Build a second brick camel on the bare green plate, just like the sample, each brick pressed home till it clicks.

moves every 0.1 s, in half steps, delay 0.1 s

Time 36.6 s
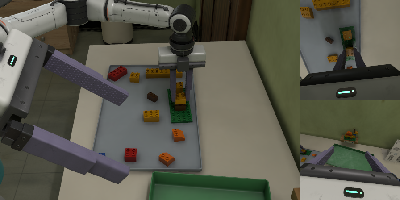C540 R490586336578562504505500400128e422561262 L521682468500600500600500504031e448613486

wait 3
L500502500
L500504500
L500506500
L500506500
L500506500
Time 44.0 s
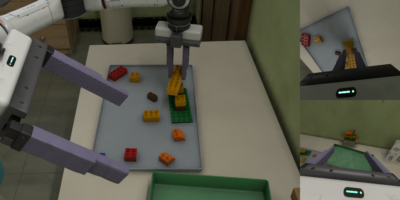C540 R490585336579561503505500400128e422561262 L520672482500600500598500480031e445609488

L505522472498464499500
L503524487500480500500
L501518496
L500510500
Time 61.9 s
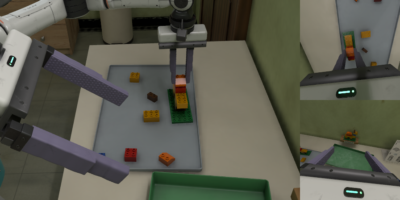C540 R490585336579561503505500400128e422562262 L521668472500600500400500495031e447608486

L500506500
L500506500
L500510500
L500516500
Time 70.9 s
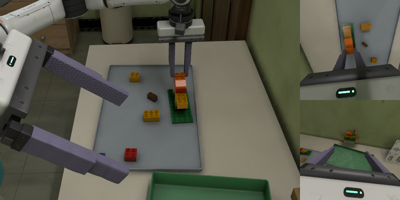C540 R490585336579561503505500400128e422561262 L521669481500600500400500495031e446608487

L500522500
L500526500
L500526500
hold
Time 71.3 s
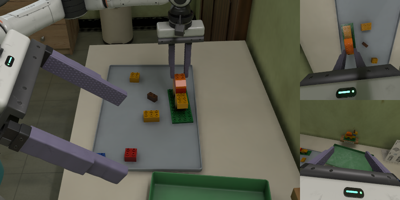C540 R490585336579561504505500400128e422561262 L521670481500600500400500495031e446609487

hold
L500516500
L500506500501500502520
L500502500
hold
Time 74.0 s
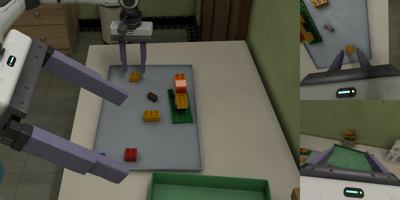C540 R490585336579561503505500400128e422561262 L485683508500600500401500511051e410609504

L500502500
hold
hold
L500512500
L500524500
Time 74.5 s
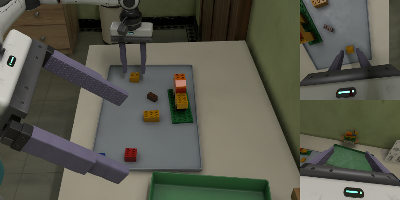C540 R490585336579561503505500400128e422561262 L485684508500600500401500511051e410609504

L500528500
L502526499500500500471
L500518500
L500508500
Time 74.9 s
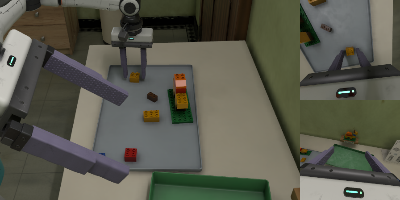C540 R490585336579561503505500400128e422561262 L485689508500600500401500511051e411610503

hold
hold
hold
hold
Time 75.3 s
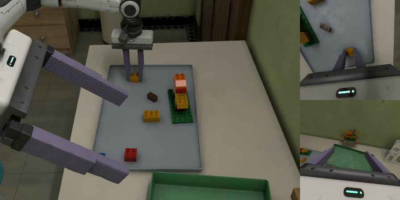C540 R490585336579561503505500400128e422561262 L485690508500600500401500511031e411610503

hold
L500484500
L500464500
L500436500
L501412498
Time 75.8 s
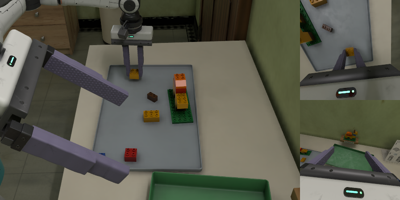C540 R490585336579561503505500400128e422561262 L485685508500600500401500511031e410609504

L506398492
L512398484500498500500
L528418465501496502500
L545444444501494502500
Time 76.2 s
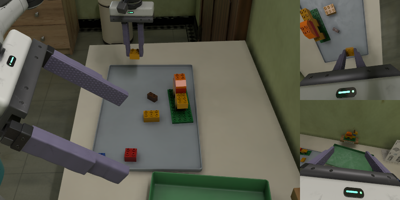C540 R490585336579561503505500400128e422561262 L487663505501600500401501510031e411608503

L559474426500494500500
Re500500500 L564494416500492500500e566490478
L568502413500492500500
L569500413499492498500
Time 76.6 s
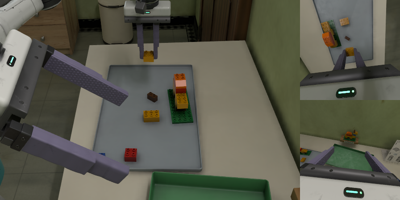C540 R490585336579561503504500400128e422561262 L500658489500600501400500505031e425607499

L568504413498492501500
L568504415500492500500
L566510416499492498500
L560520424499492498500
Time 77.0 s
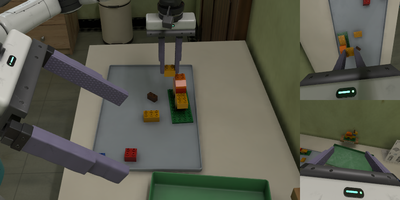C540 R490585336579561503504500400128e422561262 L514659469499600500400499499031e442606490

L540546450
L518566476499498498500e512518492
L505554495e499514502
L500532500e499510502
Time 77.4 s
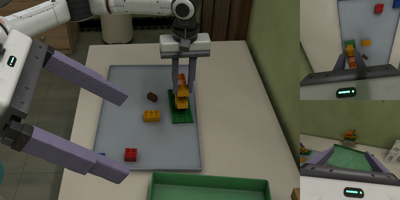C540 R490585336579561503505500400128e422561262 L522669460500600500400500495031e451608483

L500514500e499502502
L500506500
hold
hold
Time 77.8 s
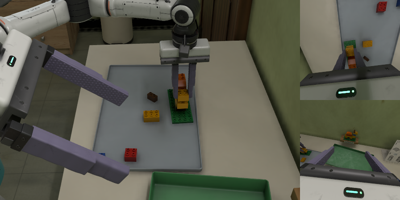C540 R490585336579561503505500400128e422561262 L522672460500600500400500495031e450609484

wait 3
L500502500
L500504500
L499504498
L499504498
L500504500
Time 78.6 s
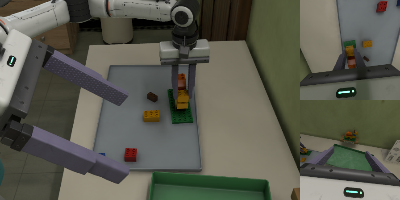C540 R490585336579561503505500400128e422561262 L522673460500600500400500495031e450610484

L500506500
L500510500
L500516500
L498522501
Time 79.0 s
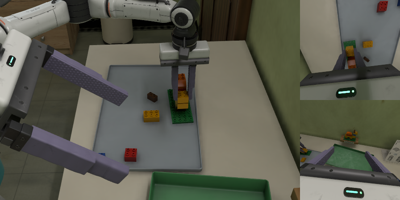C540 R490585336579561503505500400128e422561262 L522674460500600500400500495031e450610484

L498524501
L500526500
hold
hold
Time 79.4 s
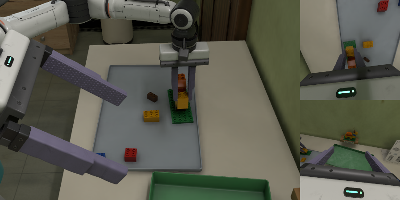C540 R490585335579561504505500400128e422561262 L522675460501600500400501495031e450610483

hold
L498516501
L498506501500500500520
L500502500
hold
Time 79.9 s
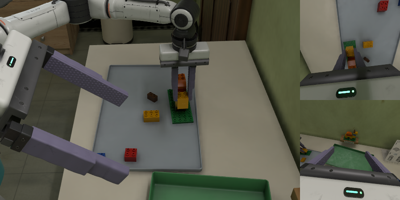C540 R490586336579561503505500400128e422561262 L522675460500600500400500495031e450610484

hold
hold
hold
L500498500
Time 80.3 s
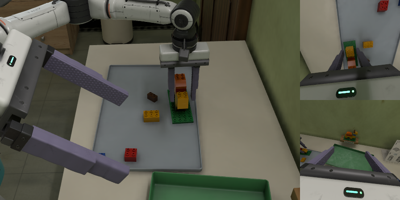C540 R490585336579561503505500400128e422561262 L522675459500600500400500495051e450611484

hold
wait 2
L498484501
L493468498
L474454480
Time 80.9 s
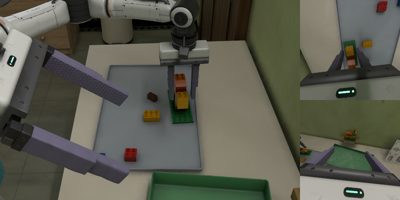C540 R490585336579561503505500400128e422561262 L521672460500600500400500495051e450610484

L452450461501502502500
L432472448
L419502439500504500500
L414520436
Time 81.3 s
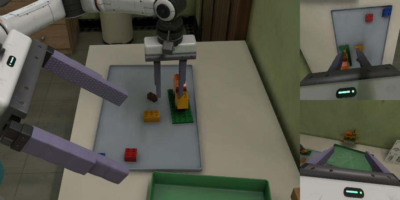C540 R490585336579561503505500400128e422561262 L509665451501600501400501496051e446608487

L414524434499502502500
L415528432499504502500e483504513
L416528434e489500507
L414526434499502502500
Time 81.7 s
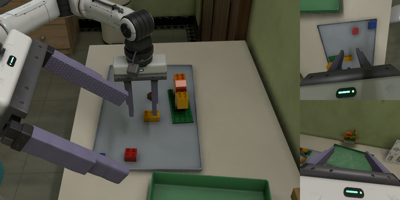C540 R490585336579561503505500400128e422561262 L491670437501600501400501499051e440609492

L414528434499504502500
L416528434
L419530437499502502500
L434530448499502502500
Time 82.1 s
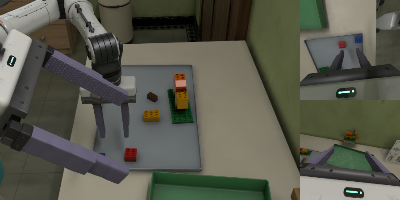C540 R490585336579561503505500400128e422561262 L472676423501600501400501501051e441611491

L452530461
L474524480498502501500
L490518494
L498510499
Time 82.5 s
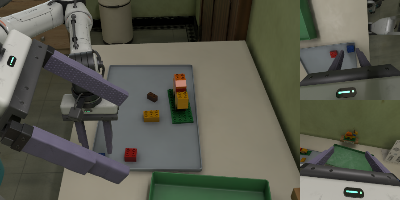C540 R490585336579561503505500400128e422561262 L463682416501600500400501502051e444614489

L502504499
L502502499
hold
hold
hold
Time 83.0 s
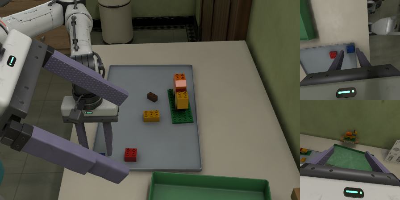C540 R490585336579561503505500400128e422561262 L463683416500600500400500502051e444614489

L500504500
L498510501
L498516501
L500520500
L502522499
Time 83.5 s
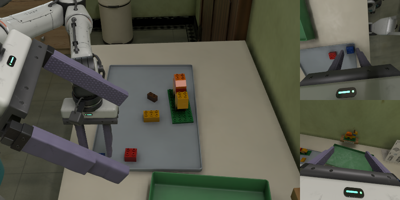C540 R490585336579561503505500400128e422561262 L463685416500600500400500502051e444615489

L500522500500500500471
L500516500
hold
L500502500
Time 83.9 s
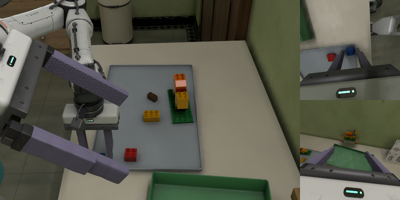C540 R490585336579561503505500400128e422561262 L463689416500600500400500502045e444617488

hold
hold
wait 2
L503486503
L511472509
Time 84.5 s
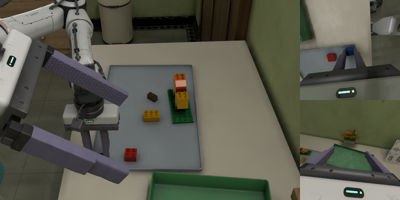C540 R490585336579561503505500400128e422561262 L463689416500600500400500502031e444617488

L534460526
L557454542500498500500e481474515
L571456553e483474513
L576462560500496500500
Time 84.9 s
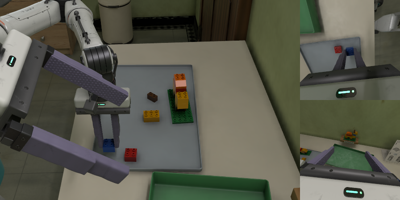C540 R490585336579561503505500400128e422561262 L472680423500600500400500502031e441613491

L581466561
L581466563502496499500
L581468561
L581468561501498498500
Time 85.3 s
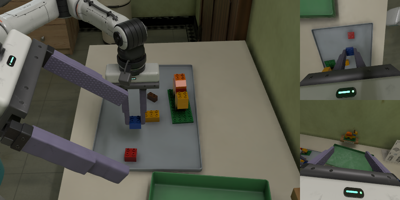C540 R490585336579561503505500400128e422561262 L490672436499600500400499499031e440610492

L583468562501496498500
L583468562501496498500
L583470562501496498500
L580474559e534482472
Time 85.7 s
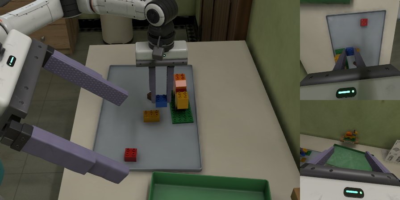C540 R490585336579561503505500400128e422561262 L508665449499600499400499497031e444609489

L568490550502498499500
L552506540
L529518521
L510520506
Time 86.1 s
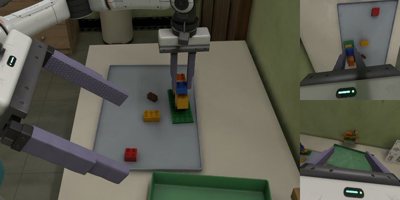C540 R490585336579561503505500400128e422561262 L521664459499600499400499495031e451606483

L502514499501498498500
L500508500
hold
hold
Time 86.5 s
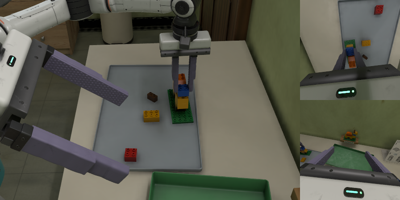C540 R490585336579561503505500400128e422561262 L522666460500600500400500495031e451608483

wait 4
L499502498
L499504498
L500506500
L500506500
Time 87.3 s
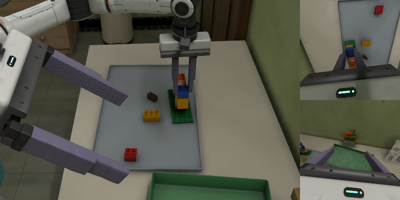C540 R490585336579561503505500400128e422561262 L522667459500600500400500495031e451608483

L500506500
L500510500500502500500
L500516500
L500522500
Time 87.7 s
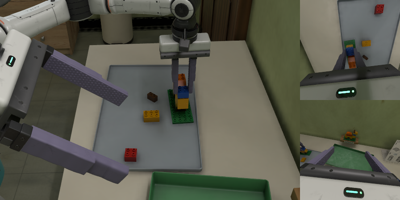C540 R490585336579561503505500400128e422561262 L522668459500600500400500495031e451608483

L500524500
L500526500
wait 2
L500516500
L498506501500500500520
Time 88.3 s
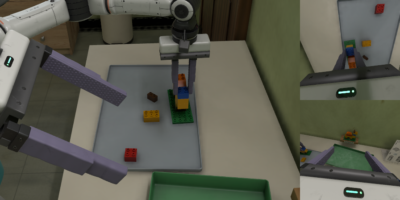C540 R490585335579561504505500400128e422561262 L522668459500600500400500495031e451609483

L500502500
hold
L500500500
hold
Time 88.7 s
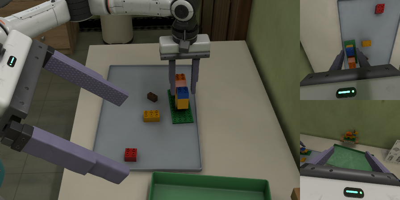C540 R490586336579561503505500400128e422562262 L522669459500600500400500495051e451609483

hold
L500500500
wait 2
L498486501501496502500
L496470499501488502500
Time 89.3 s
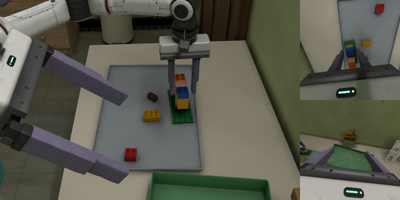C540 R490585336579561503505500400128e422561262 L521668459500600500400500495051e450609483

L485462498500468500500
L474464497499446498500
L468476498500434500500
L466488499498430501500e480496518
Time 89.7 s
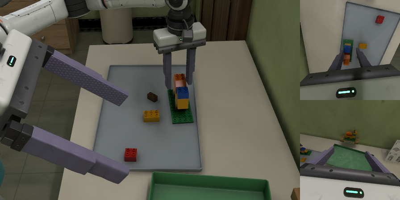C540 R490585336579561503505500400128e422561262 L518661459501600500406501465051e449607485

L466498499498428501500e476492519
L466504497500428500500
L466506497501428502500
L466510499501428502500
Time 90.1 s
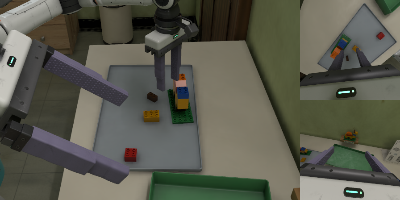C540 R490586336579561503505500400128e422562262 L510660459501600500438501422051e443606489

L466520497498428501500
L466532497498430501500
L471558500500440500500
L479580499500452500500
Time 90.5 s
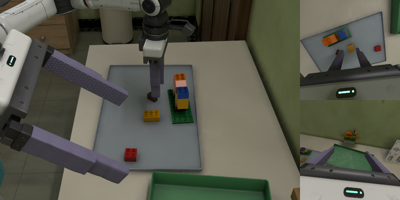C540 R490585336579561503505500400128e422561262 L503666458500600500486500401051e438608493

L489580499498472501500
L496564499
L498542499
L500522500
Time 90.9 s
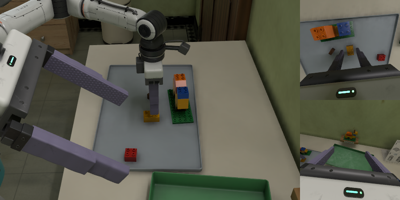C540 R490585336579561503505500400128e422561262 L500682458500600500503500400051e435612495

L502510499
L502504499
hold
hold
L500512500
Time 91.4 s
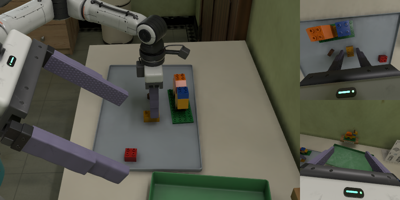C540 R490585336579561503505500400128e422561262 L501684458500600500503500400051e435613495

L500522500
L500528500e505502496
L500528500500500500471e505502496
L500520500e502498499
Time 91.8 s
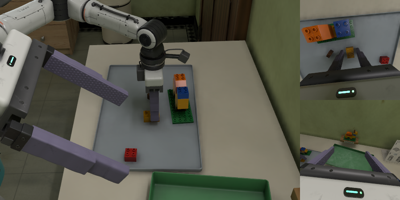C540 R490585336579561503505500400128e422561262 L501688458500600500503500400051e435613495

Le500502500
L500500500500500500500
hold
hold
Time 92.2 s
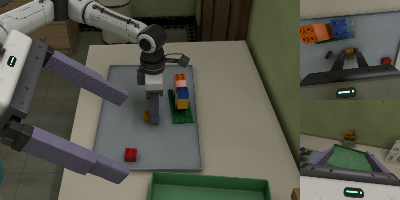C540 R490585336579561503505500400128e422561262 L501690458500600500503500400031e435614494

hold
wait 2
L501488502
L502470501
L502442499500496500500
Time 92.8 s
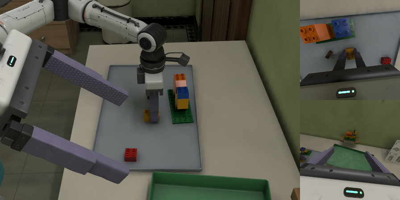C540 R490586336579561503505500400128e422561262 L501689458500600500503500400031e435614494

L504420499500490500500
L511406501500478500500
L517404502501464502500
Re500500500 L523418502501450502500e525474485
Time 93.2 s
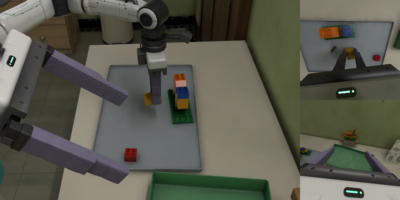C540 R490585336579561503505500400128e422561262 L502671458501600500515500401031e436610494

L527436501500438500500
L530458502500434500500
L532476502500434500500
L532488502502432499500
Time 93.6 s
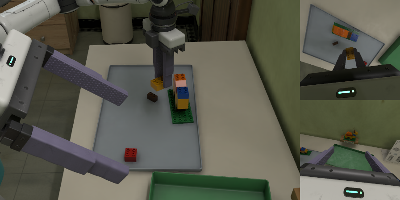C540 R490585336579561503505500400128e422561262 L508658459500600499558500419031e441606491

L532494504502432499500
L532498504500434500500
L530500502499434498500
L530502502501432498500e517490485
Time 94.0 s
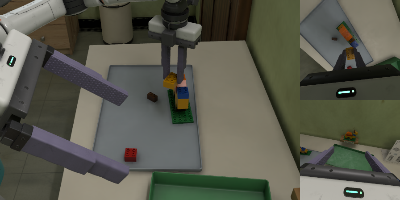C540 R490585336579561503505500400128e422561262 L515657459499600500591501458031e447605486

L530506502500436500500e520492482
L525516501500448500500
L517526502500464500500
L509524502501482498500
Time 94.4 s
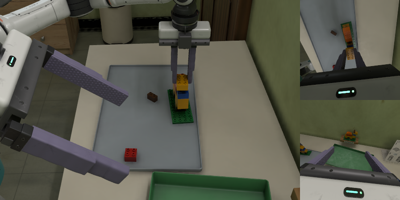C540 R490585336579561503505500400128e422561262 L521659459499600500600501500031e451605483

L502518499
L498510501
hold
L500502500
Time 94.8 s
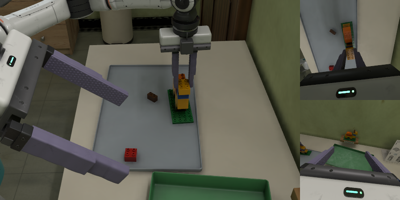C540 R490585336579561503505500400128e422561262 L522663460500600500600500505031e451606483

hold
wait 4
L499502498
L499504498500498500500
L498506501
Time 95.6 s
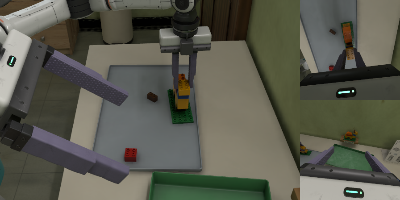C540 R490585336579561503505500400128e422561262 L522663459500600500600500505031e451606483

L498506501
L500506500
L500510500
L500516500
